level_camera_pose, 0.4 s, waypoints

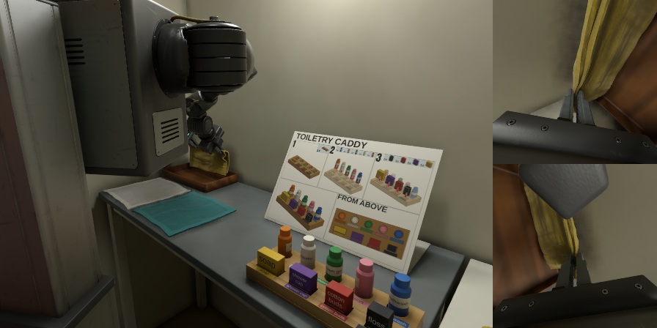R -116 276 1234, 27 64 72, 47 -74 48, 7. L -245 276 1355, 28 64 72, -47 74 -48, 7. Camera 1219, 0 27 96, 100 1 0
R471569558527564572547426548007 L439569589528564572453574452007

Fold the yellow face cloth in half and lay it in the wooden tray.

R471569558527564572547426548006 L439569589527564572452574452005
